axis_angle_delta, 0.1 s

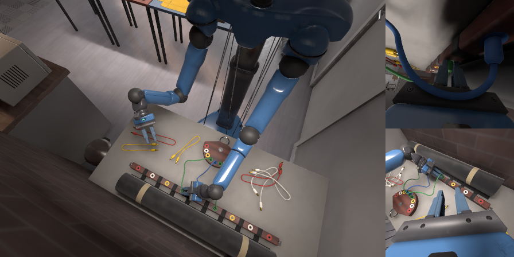R 572 -256 271, 58 58 -58, 71 -71 0, 27. L 705 -21 48, 23 -67 -71, 94 33 0, 14. Base. Camera 772 80 1080, -38 -20 -90, -43 90 -1

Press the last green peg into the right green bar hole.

right position: -0.1 0.0 0.0; rotation: -0.18 -0.98 0.03 0.1
left position: 0.0 0.1 0.3; rotation: -0.33 -0.37 -0.87 0.1; gripper: 2.7
base: 0.0 0.0 0.0
